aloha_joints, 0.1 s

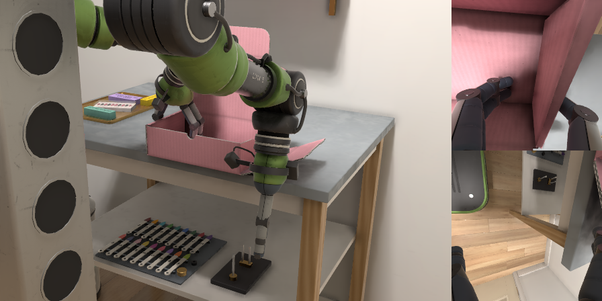R joints 1 -22 92 -3 -86 -10, 305 -221 737, 40 7 -91, 90 14 41, 126, tips 0 -103 127, 12 100 131, -12 102 129. L joints -28 6 70 -39 -90 -54, 475 100 780, 18 0 -98, 1 100 0, 49, tips 0 35 145, 12 -30 145, -12 -32 147. Torso joints 742. Base. Camera -511 -556 1170, 83 45 -34, 48 -88 2
[-0.494, 0.113, 1.224, -0.686, -1.574, -0.936, 0.39, 0.000, 0.035, 0.145, 0.012, -0.030, 0.145, -0.012, -0.032, 0.147, 0.023, -0.391, 1.608, -0.044, -1.494, -0.166, 1.00, 0.000, -0.103, 0.127, 0.012, 0.100, 0.131, -0.012, 0.102, 0.129, 0.742, 0.000, 0.000, 0.000]

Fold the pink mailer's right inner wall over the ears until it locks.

[-0.500, 0.118, 1.195, -0.698, -1.567, -0.921, 0.41, 0.000, 0.034, 0.145, 0.012, -0.037, 0.149, -0.012, -0.032, 0.146, 0.093, -0.388, 1.690, -0.118, -1.553, -0.419, 1.00, 0.000, -0.103, 0.126, 0.012, 0.104, 0.127, -0.012, 0.102, 0.128, 0.742, 0.000, 0.000, 0.000]
